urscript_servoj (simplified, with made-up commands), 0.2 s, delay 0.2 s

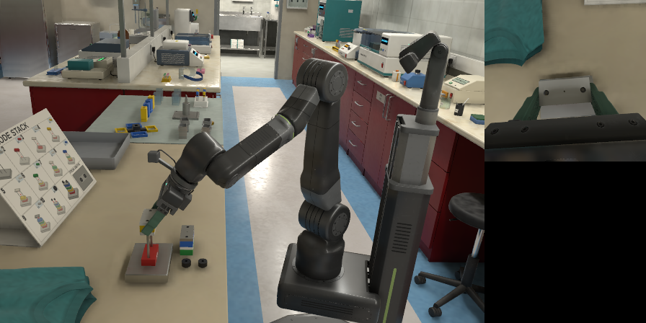R joints -54 18 93 -31 45 56, 471 342 130, 55 16 -82, 27 -96 0, 70. Torso joints 252. Base. Camera 65 1204 664, 20 -91 -37, -97 -23 4
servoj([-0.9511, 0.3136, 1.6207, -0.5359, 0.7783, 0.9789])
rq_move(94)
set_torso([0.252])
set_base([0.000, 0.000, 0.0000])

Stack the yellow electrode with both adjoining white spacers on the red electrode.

servoj([-0.9433, 0.3607, 1.6988, -0.6096, 0.6688, 1.0728])
rq_move(107)
